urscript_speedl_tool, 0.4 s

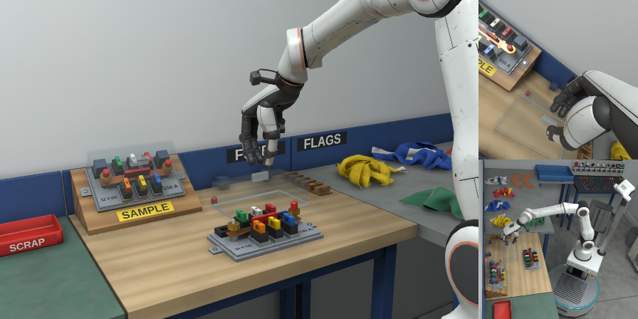R 48 291 1099, 0 100 -1, -51 1 86, 28, tips 21 41 176, 34 91 178, 9 91 178, -14 56 93, -31 56 84. Base. Camera 415, 0 26 97, 100 2 0

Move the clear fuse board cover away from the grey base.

speedl(in_tool([-0.004, 0.018, 0.037, 0.00, 0.00, 0.00]), a=5)
rq_move(203)
set_thumb([0.000, 0.000, 0.000])
set_index([0.000, 0.000, 0.000])
set_middle([0.000, 0.000, 0.000])
set_ring([0.000, 0.003, 0.002])
set_little([0.000, 0.000, 0.000])
set_base([0.000, 0.000, 0.000])
